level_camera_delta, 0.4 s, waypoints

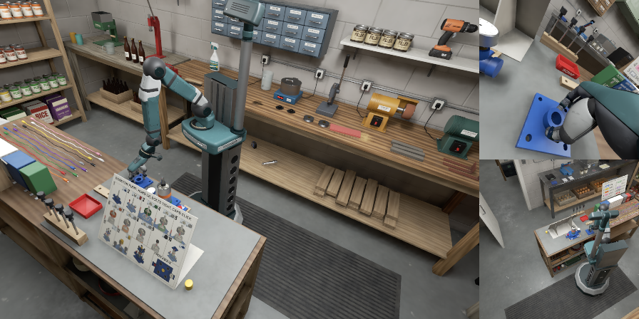R -450 964 1007, 2 100 -4, -81 0 -58, 21, tips 14 21 124, 15 71 125, 7 44 63. Base. Camera 1008, 6 61 79, 100 -9 0

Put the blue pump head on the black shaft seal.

R499500501484526491485t503509499i501493499m500501499
